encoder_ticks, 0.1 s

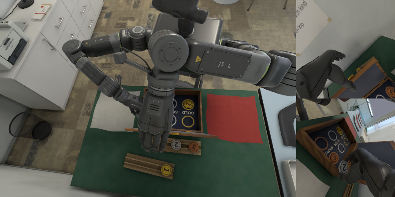R joints 103 64 -89 129 109 -54 -55, 388 -131 117, 33 10 -94, -31 95 -1, 28, tips 15 17 124, 14 76 125, 6 45 63, -10 42 56, -22 42 51. L joints 141 13 -85 78 92 -97 66, 505 -4 412, 0 0 -100, -100 0 0, 96, tips 15 12 123, 21 -106 124, 4 -106 125, -13 -107 122, -28 -104 102. Torso joints 173. Base. Camera 606 68 835, -38 -23 -89, -31 94 -11
3225,2776,1040,3512,3286,1433,1423,28,15,17,124,14,76,125,6,45,63,-10,42,56,-22,42,51,3649,2196,1083,2938,3096,949,2794,96,15,12,123,21,-106,124,4,-106,125,-13,-107,122,-28,-104,102,173,0,0,2048

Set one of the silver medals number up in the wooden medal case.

3259,2671,1004,3559,3148,1490,1659,13,16,35,120,16,59,122,6,45,63,-10,42,56,-22,42,51,3648,2196,1083,2939,3096,949,2795,96,15,12,123,21,-106,124,4,-106,125,-13,-107,122,-28,-104,102,173,0,0,2048
